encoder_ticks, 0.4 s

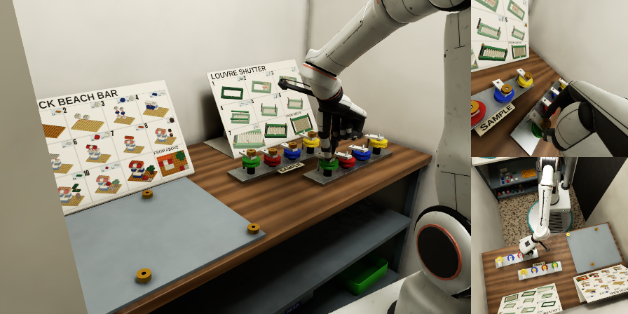R joints 11 9 114 -61 53 74, 582 -207 911, 0 -1 -100, 37 -93 1, 8, tips 15 45 176, 27 85 178, 10 63 99, -14 59 88, -31 58 80. Torso joints 427. Base. Camera -155 471 1330, 81 -41 -41, -45 -89 -1
2173,2150,3344,1359,2647,2890,8,15,45,176,27,85,178,10,63,99,-14,59,88,-31,58,80,427,0,0,2048

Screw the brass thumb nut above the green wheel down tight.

2172,2150,3343,1359,2649,2889,14,22,40,176,22,89,178,9,63,98,-14,59,87,-31,58,80,427,0,0,2048
